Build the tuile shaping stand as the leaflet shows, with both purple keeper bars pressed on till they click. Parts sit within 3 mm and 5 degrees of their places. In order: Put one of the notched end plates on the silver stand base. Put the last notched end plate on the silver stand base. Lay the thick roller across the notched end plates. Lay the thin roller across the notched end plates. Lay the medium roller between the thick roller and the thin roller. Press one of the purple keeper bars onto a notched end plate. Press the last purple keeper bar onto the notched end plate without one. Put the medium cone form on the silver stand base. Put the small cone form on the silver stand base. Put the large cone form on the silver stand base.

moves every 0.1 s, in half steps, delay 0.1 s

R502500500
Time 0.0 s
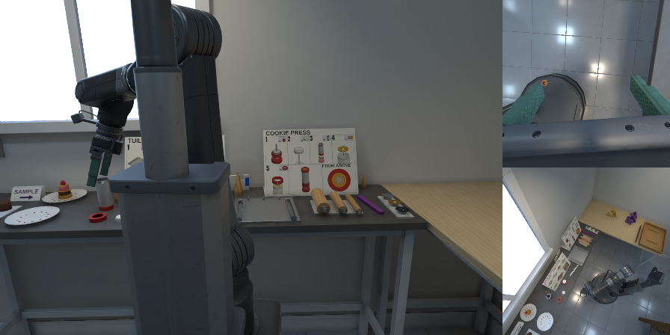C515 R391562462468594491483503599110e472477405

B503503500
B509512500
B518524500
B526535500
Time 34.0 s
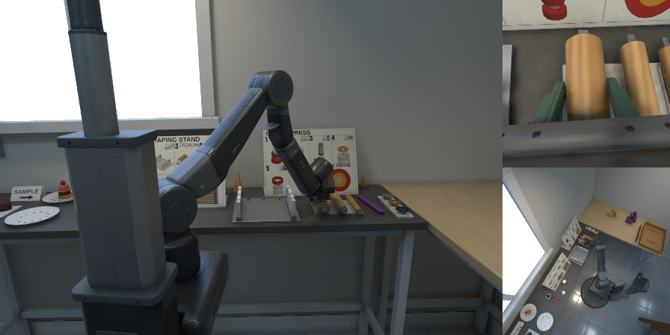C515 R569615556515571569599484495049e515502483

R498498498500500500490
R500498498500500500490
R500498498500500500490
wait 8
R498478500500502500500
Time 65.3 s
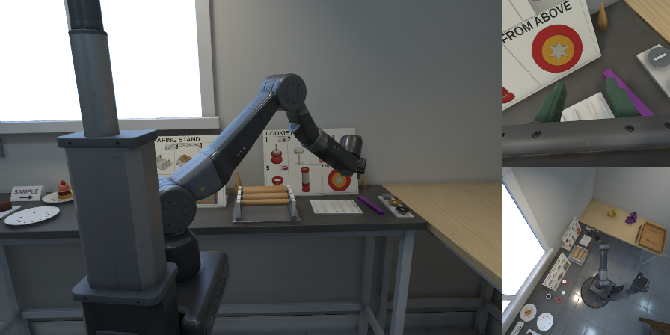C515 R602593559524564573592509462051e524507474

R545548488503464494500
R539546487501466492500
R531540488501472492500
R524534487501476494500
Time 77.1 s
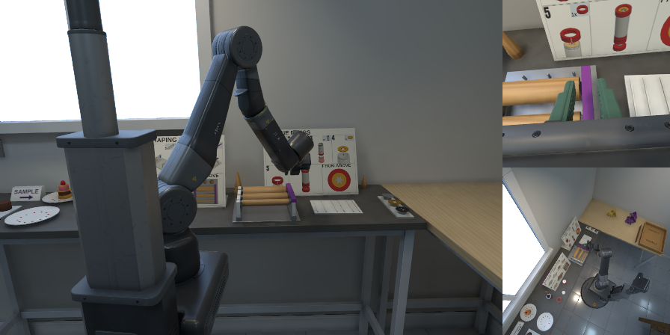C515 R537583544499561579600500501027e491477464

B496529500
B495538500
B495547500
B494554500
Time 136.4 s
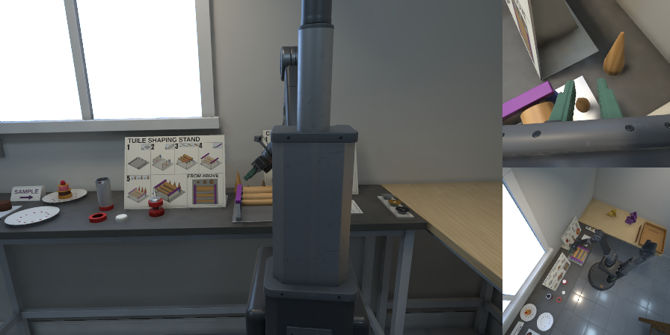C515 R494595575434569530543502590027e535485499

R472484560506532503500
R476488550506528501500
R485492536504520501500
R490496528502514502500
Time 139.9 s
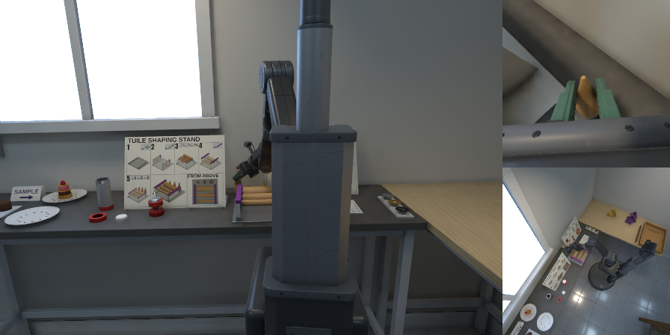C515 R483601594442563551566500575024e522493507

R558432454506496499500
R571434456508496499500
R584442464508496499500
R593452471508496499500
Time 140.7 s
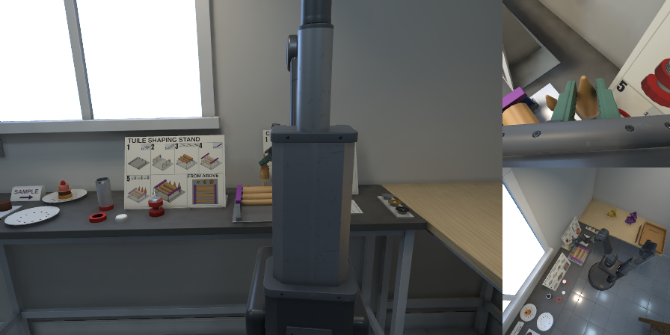C515 R515582579441560553562492578024e541478489

R548556463488494502500
R530554470490494501500
R515542478494496503500
R506532487496498503500
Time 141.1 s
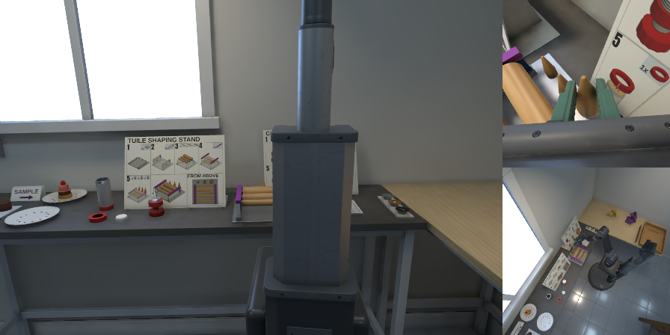C515 R526592572438563547559498581024e550482493

R501516494498500500500
hold
hold
hold
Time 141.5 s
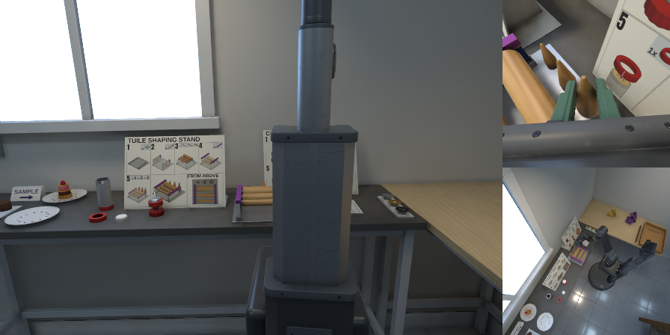C515 R527597570437563545558500581024e552484495

R500504498498500500500
R500510498498500498500
R500514500
R498514500
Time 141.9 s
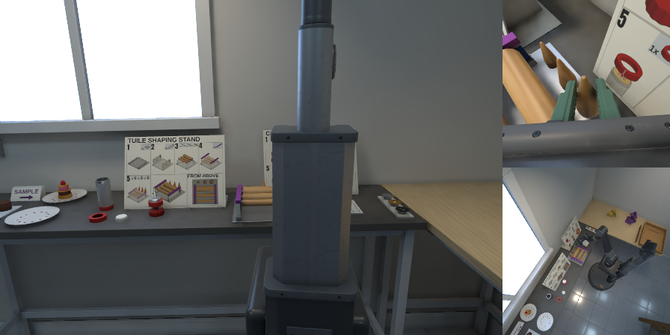C515 R527598570437564545558500581024e552484496

R498518498
R499520496
R500518498
R500512498
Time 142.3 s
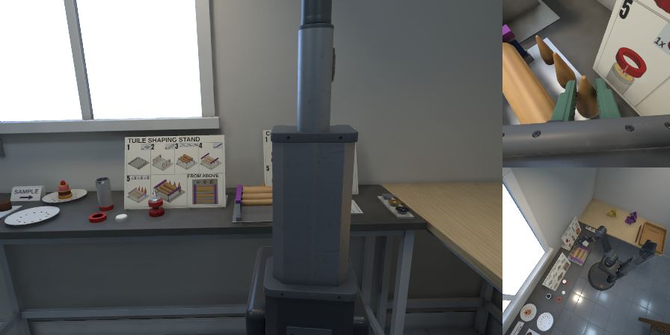C515 R527602570438564545558500581024e552487499

R500506498
R500502498
hold
hold
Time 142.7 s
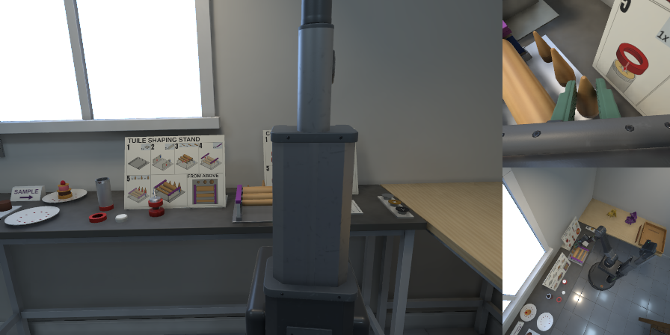C515 R527603570437564545558500581024e552488500

R500502498498500500514
R500502498500500500510
hold
hold
hold
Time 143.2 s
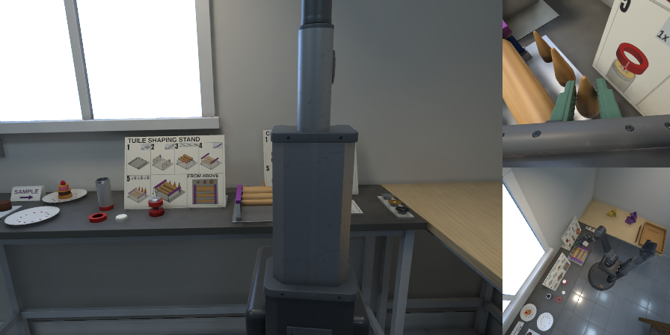C515 R527604570437564545558500581035e553488500

hold
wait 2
R500480498
R501460496
R507438491502500502500
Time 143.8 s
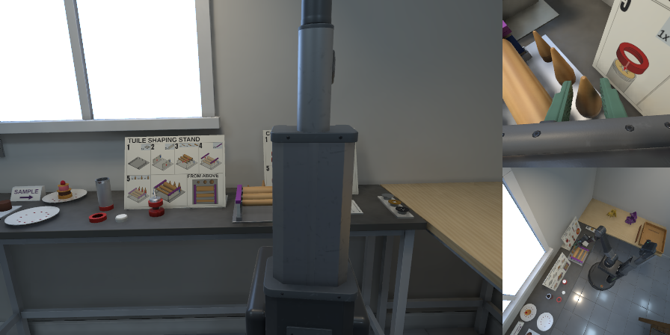C515 R527603570437564545558500581034e552487499

R514428484505500505500
R536434471
R559452456501498504540
R566466453498498500540
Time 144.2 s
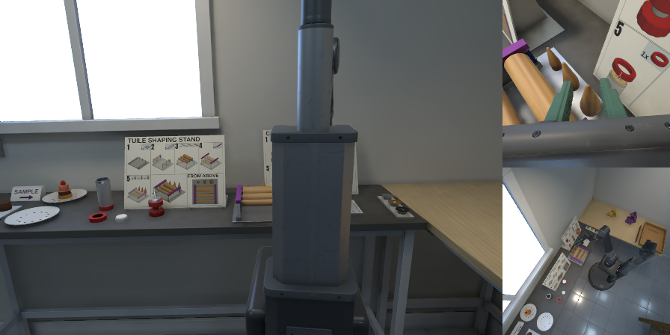C515 R531589567436562546558500581034e554480489

R559476460496500497540
R544482468495500495540
R531486476497500496540
R517492488500500498540
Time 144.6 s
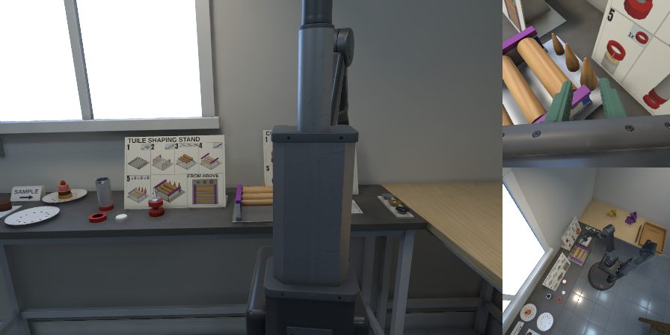C515 R543584558437563544558501581034e559476480

R503496496500500500540
R498498498500500500540
R498498498500500500520
hold
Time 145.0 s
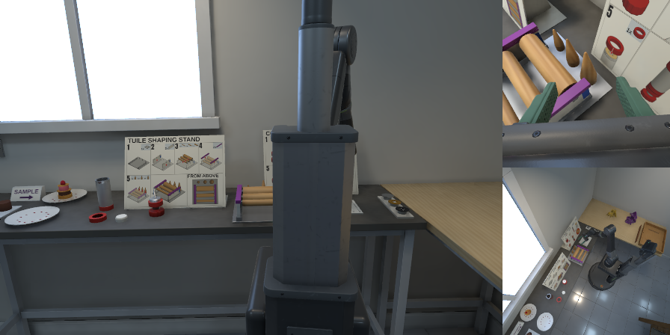C515 R545583557437564544558501581074e559475478

hold
hold
hold
hold
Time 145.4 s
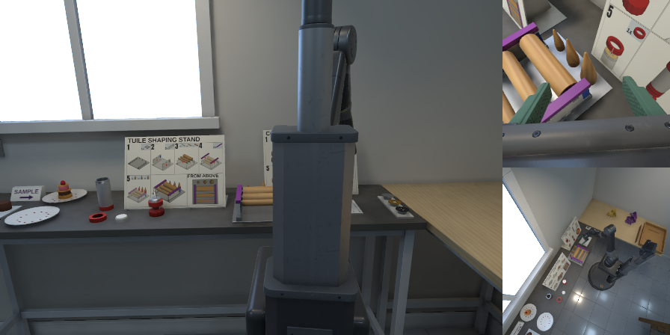C515 R545583557437564544558501581090e559475478

hold
hold
hold
hold
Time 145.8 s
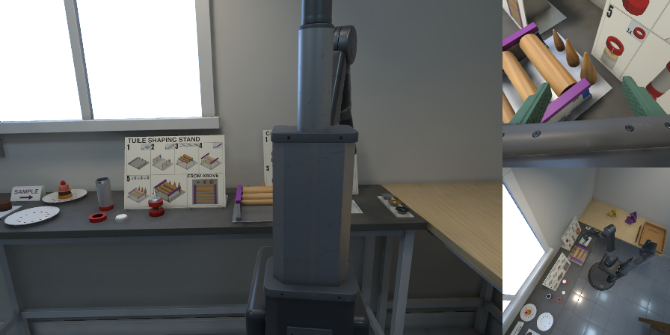C515 R545583557437564544558501581090e559475478

hold
hold
hold
hold
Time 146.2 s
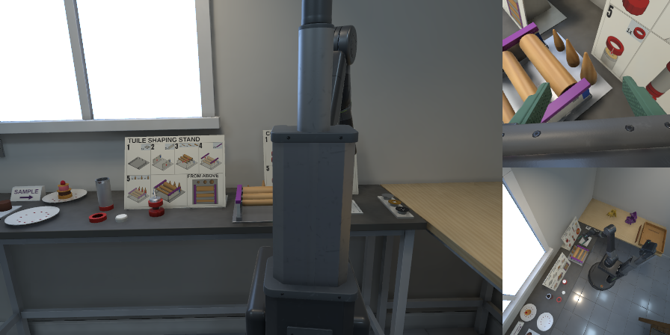C515 R545583557437564544558501581090e559475478

done
